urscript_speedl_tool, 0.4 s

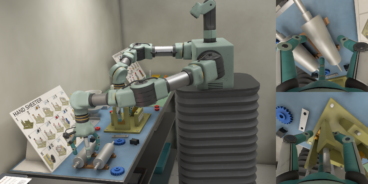R -126 589 1567, -1 100 -4, 24 4 97, 41, tips 0 -36 147, 22 12 146, -21 13 146. L -268 624 1250, 1 100 0, -97 1 23, 91, tips 0 54 146, 46 -27 146, -46 -27 146. Base. Camera 669, -2 28 96, 100 7 0

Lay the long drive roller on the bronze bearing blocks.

speedl(in_tool([0.000, 0.000, 0.000, 0.00, 0.00, 0.00]), a=5) # right
rq_move(182) # right
set_thumb([0.000, 0.000, 0.000]) # right
set_index([0.000, 0.000, 0.000]) # right
set_middle([0.000, 0.000, 0.000]) # right
speedl(in_tool([0.000, -0.001, 0.015, -0.01, 0.01, 0.00]), a=5) # left
rq_move(91) # left
set_thumb([0.000, 0.000, 0.000]) # left
set_index([0.000, 0.000, 0.000]) # left
set_middle([0.000, 0.000, 0.000]) # left
set_base([0.000, 0.000, 0.000])
